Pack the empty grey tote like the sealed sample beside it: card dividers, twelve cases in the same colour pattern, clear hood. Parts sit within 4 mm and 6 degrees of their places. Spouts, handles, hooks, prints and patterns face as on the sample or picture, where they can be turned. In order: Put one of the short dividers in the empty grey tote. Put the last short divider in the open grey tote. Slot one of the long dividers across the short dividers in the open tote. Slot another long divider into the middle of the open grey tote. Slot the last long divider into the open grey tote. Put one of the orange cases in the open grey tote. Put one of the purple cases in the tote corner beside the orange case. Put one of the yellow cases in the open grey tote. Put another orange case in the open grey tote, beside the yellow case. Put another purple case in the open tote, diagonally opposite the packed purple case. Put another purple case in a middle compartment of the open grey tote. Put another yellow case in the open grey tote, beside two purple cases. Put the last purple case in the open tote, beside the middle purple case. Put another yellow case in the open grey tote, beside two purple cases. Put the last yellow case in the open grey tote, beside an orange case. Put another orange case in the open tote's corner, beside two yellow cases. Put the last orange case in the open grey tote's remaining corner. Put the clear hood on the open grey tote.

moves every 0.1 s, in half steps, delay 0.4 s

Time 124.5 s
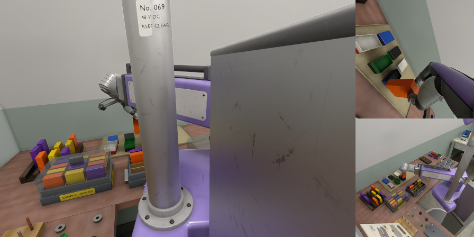C519 R450562439548587514471500596002t515531622i516563622m507533570r492528565l484531557e457518391

B491491500
B481481500
B471471500
B463463500
B459458500
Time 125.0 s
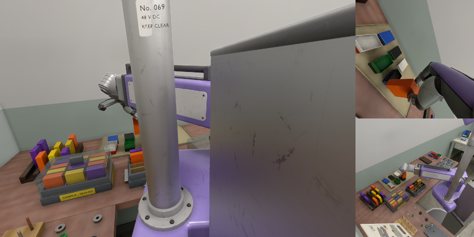C519 R451563439548587514471501596002t515531622i516563622m507533570r492528565l484531557e458518390

B456456500
B456456500
Rt503512496i501489498r499501498 B458458500
B464463500
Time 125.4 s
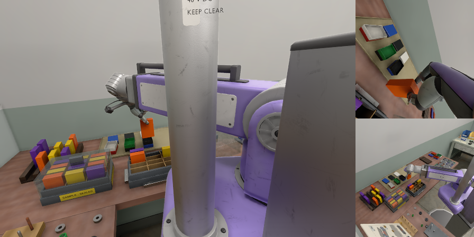C519 R466562424548587514471500596002t515531622i516563622m507533570r492528565l484531557e473518375

B471471500
B480480500
B490491500
Rt500512496
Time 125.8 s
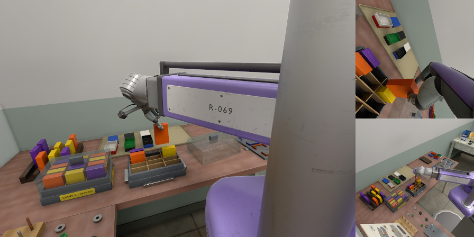C519 R485562405548587514471500596002t517531622i516563622m507533570r492529565l483531557e490518358

hold
hold
hold
R505512495502498500500
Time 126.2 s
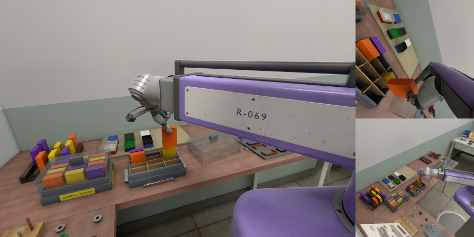C519 R488562401548587514471500596002t517531622i516563622m507533570r492529565l483531557e495518353

R505528493506496501500
R506544491506496501500
R505548495506496501500
R503544496
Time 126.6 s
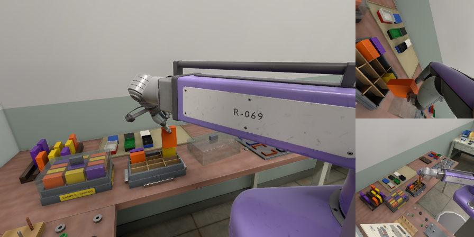C519 R488564401548587515470500596002t516531622i516563622m507533570r492529565l483531557e495518352

R502538498
R502532498t500509497i501492498
R502530500i501494499l500500501
R500534500t500508498m500500501
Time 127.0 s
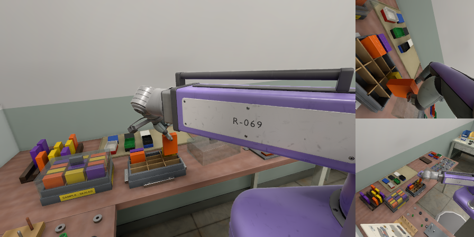C519 R488572400547586519469496595002t516531622i516563622m507533570r492529565l483531557e497526350

R500540498t501507498i501495499m500500502r500501499l500500502
R502542500t502509498i501493499
R502540500l501500501
R502540500t502510497i501493498m500499500r500500498
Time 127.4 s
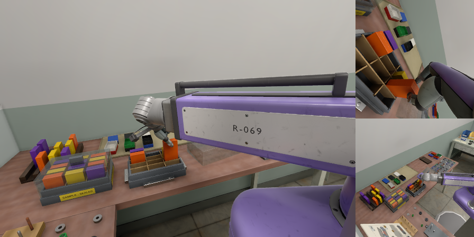C519 R488578400547586519469496595002t514531622i516563622m507533570r492529565l483531557e497531350

R502546498t502508498i501495499r500500499
R499502504500500500500t501503500i500499500m500499500l500500501
Rt501501500i500501500m499500500r500500501l500500501
Rm499500500
